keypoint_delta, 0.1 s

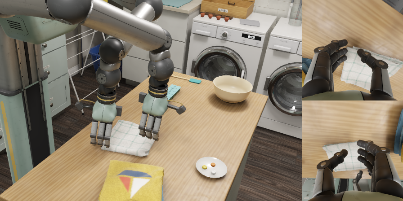R 43 628 887, -4 100 2, -35 1 -94, 24, tips 0 -21 145, 23 19 146, 0 20 147, -23 19 147. L -124 675 897, -8 99 -6, 8 7 99, 23, tips 0 21 145, 23 -21 146, 0 -20 146, -23 -21 146. Base. Camera 708, 3 50 87, 100 -6 0

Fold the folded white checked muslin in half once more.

R500500500502500504498500496t500500500i500500500m500499500r500500500 L499501500498500491506500500t500499500i500503500m500503500r500503500 B500500500
